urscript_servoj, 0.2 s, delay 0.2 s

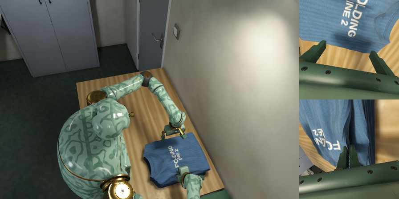R joints 72 46 -99 101 107 -47 58, 419 -103 100, 0 58 -81, 0 -81 -58, 4. L joints 94 26 -103 101 115 -93 14, 438 87 191, 0 0 -100, -100 -1 0, 110. Torso joints 411. Base. Camera 37 -512 1381, 23 59 -77, 95 -30 5
servoj([1.2574, 0.7946, -1.7236, 1.7698, 1.8714, -0.8251, 1.0120]) # right
rq_move(245) # right
servoj([1.6329, 0.4497, -1.7901, 1.7569, 2.0089, -1.6145, 0.2363]) # left
rq_move(0) # left
set_torso([0.411])
set_base([0.000, 0.000, 0.0000])

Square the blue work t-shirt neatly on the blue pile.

servoj([1.2020, 0.8400, -1.6716, 1.7584, 1.9649, -0.7973, 0.8632]) # right
rq_move(242) # right
set_base([0.000, 0.000, 0.0001])
